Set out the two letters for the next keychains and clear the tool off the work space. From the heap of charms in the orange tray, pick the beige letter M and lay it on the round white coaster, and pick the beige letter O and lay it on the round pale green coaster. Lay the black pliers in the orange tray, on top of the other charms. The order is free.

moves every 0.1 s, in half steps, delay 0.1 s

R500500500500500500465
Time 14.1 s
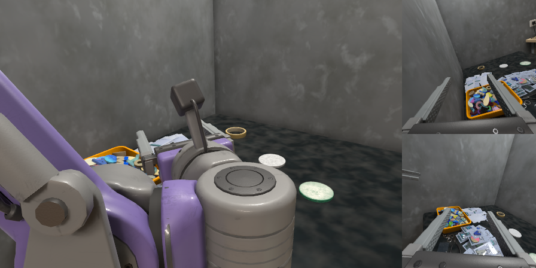C522 R485537348468507594594494533080e437466292 L385531399570508571569521430080e352465275

R496506511497502500500
R488514527493502500500
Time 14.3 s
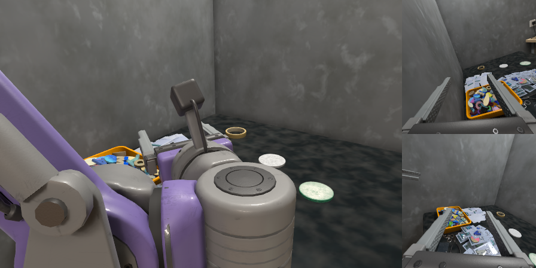C522 R485537348468507594594495532067e437466292 L385531399570508571569521430080e352465275

R476526548488504501500
R467536567484506502500
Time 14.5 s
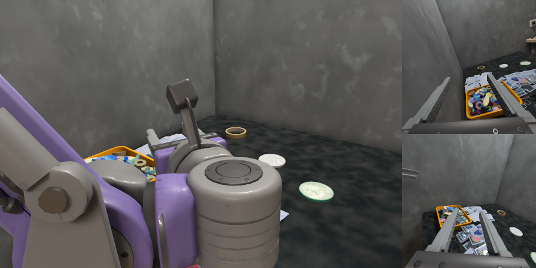C522 R483539352469510594595496532045e435466292 L385531399570508571569521430080e352465275

R460542577481508502500
R458544581480508500500
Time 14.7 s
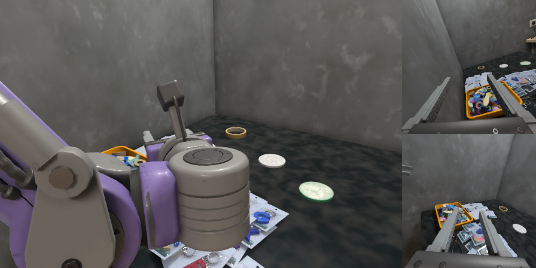C522 R480543360471516594595499530045e431466290 L385531399570508571569521430080e352465275

R458546581480510500500
R458548581478510501500
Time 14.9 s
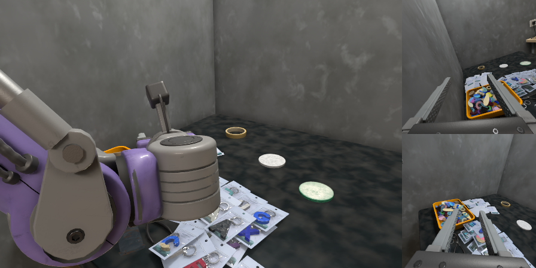C522 R475548369473523594596501527045e428467287 L385531399570508571569521430080e352465275

R458548581478510501500
R459548583478508501500
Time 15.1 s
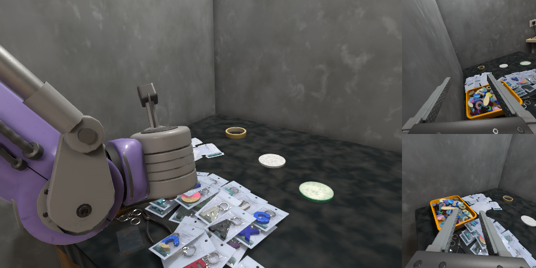C522 R471553378476530592597504524045e427466284 L385531399570508571569521430080e352465275

R461548581480508500500
R461548581480510500500
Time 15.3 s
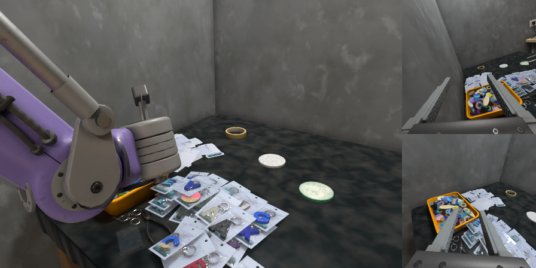C522 R466558387479537590598506521045e430466283 L385531399570508571569521430080e352465275

R460548580478510501500
R460550580478508501500
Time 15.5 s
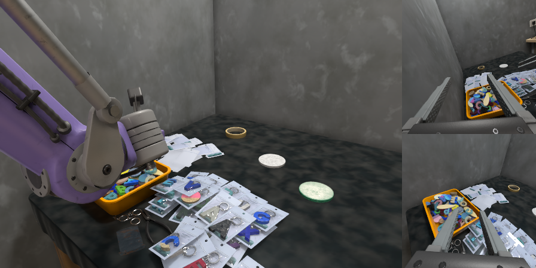C522 R463562394481542589598507518045e434466286 L385531399570508571569521430080e352465275

R460552580478508501500
R460554580478508501500
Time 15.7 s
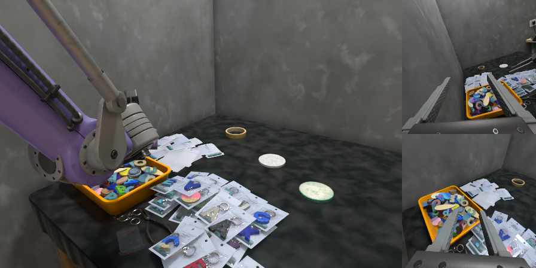C522 R458569404484551585599509513045e438466291 L385531399570508571569521430080e352465275

R463554575481508502500
R466556568481508502500
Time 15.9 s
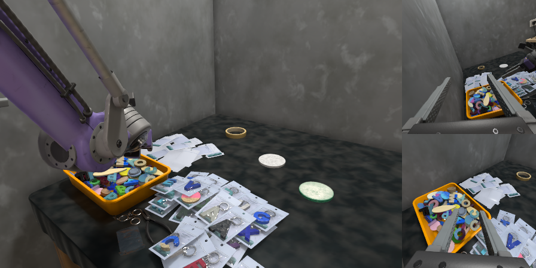C522 R454575413486557581599511509045e441467298 L385531399570508571569521430080e352465275

R474550552484506502500
R484540535488504501500
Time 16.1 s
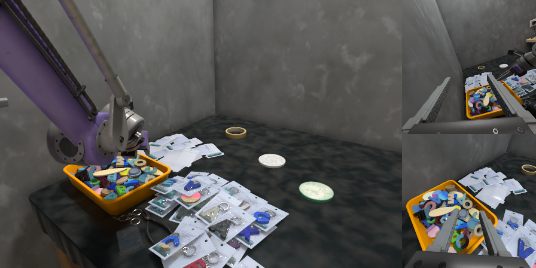C522 R450581420488562578599512506045e442470307 L385531399570508571569521430080e352465275

R492526516493502500500
R496512505
